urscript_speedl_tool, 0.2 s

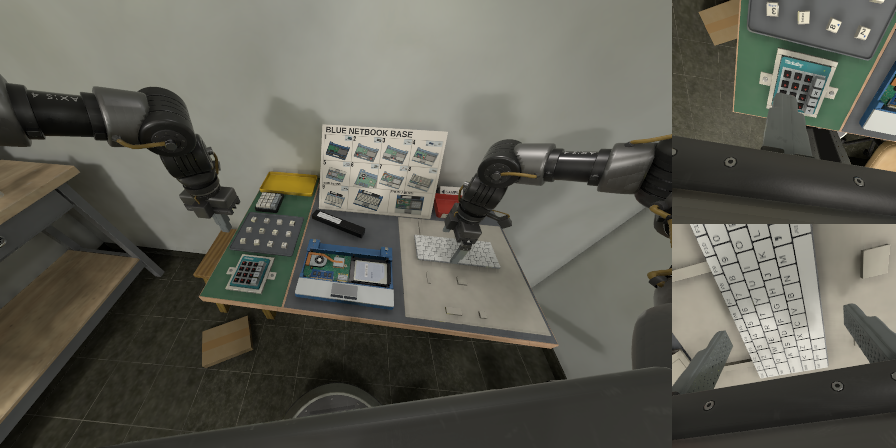R 353 553 418, 0 100 0, -14 0 -99, 110. L -291 443 391, 0 100 0, 99 0 -14, 0. Base. Camera 609, 0 74 67, 100 0 0

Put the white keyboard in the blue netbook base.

speedl(in_tool([0.101, -0.028, 0.001, 0.00, 0.00, 0.00]), a=5) # right
rq_move(0) # right
speedl(in_tool([0.000, 0.000, 0.000, 0.00, 0.00, 0.00]), a=5) # left
rq_move(252) # left
set_base([0.000, 0.000, 0.00])
